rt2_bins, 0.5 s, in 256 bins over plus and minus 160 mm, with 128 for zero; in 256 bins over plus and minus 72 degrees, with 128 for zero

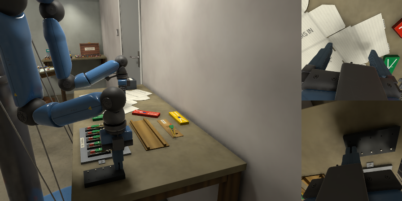R 381 -351 32, 0 0 -100, -98 -20 0, 3. L 400 287 57, 0 0 -100, 0 -100 0, 94. Base. Camera 420 -941 441, 11 94 -31, 99 -13 -2

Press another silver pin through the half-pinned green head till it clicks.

0 123 137 143 128 128 128 255 128 128 128 128 128 128 0 128 128 128
